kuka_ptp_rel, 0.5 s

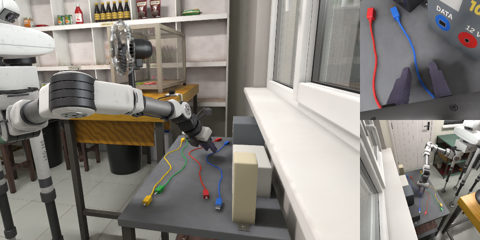R joints 26 109 -104 102 -94 34 24, 795 319 772, 39 54 -75, 85 -53 6, 30. Torso joints 450. Base. Camera 927 -535 1095, -28 93 -23, 96 28 -3

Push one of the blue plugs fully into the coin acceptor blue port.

PTP_REL {A1 -13.95, A2 -0.55, A3 -2.02, A4 -11.04, A5 -6.78, A6 3.30, A7 -2.26}
